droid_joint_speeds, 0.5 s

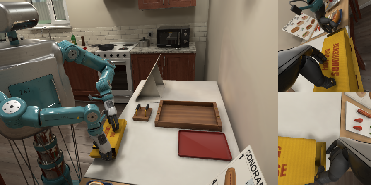R joints 65 -15 -82 45 54 -80 63, 436 105 53, -51 0 -86, 86 -2 -51, 27, tips 16 17 107, 16 75 106, 6 43 75. L joints -13 59 -17 135 26 -57 33, 327 262 78, 1 -1 -100, -95 30 -1, 61, tips 14 -8 124, 21 -85 126, 4 -82 125. Torso joints 417. Base. Camera 1086 -250 670, -66 63 -41, 71 70 -7

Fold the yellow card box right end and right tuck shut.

[-0.01, 0.13, -0.09, 0.31, -0.10, 0.12, -0.33, 0.72, 0.000, 0.000, 0.000, -0.001, 0.002, 0.001, 0.000, 0.000, 0.000, 0.00, 0.00, 0.00, 0.00, 0.00, 0.00, 0.00, 0.52, 0.001, -0.003, 0.000, 0.000, 0.003, 0.000, 0.000, 0.002, -0.001, 0.000, 0.000, 0.000, 0.000]
